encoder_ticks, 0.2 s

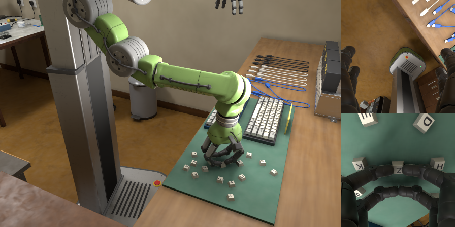R joints 13 -13 44 58 146 111 -75, 451 -273 813, -2 5 -100, -90 -44 0, 10, tips 18 -13 131, 18 13 131, -18 6 130, -18 -7 130. L joints 39 -5 94 29 107 163 -168, 424 476 1116, 0 0 -100, 56 -83 0, 126, tips 18 74 147, 18 -74 147, -18 -74 147, -18 74 147. Torso joints 806. Base. Camera 429 -938 1378, -17 84 -52, 98 20 0
2199,1901,2548,2714,3710,3316,1189,10,18,-13,131,18,13,131,-18,6,130,-18,-7,130,2493,1988,3118,2381,3266,3899,140,126,18,74,147,18,-74,147,-18,-74,147,-18,74,147,806,0,0,2048

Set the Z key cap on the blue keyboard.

2199,1893,2562,2721,3701,3335,1181,0,18,-9,129,18,8,128,-18,3,128,-18,-4,128,2493,1988,3118,2381,3266,3899,140,126,18,74,147,18,-74,147,-18,-74,147,-18,74,147,806,0,0,2048
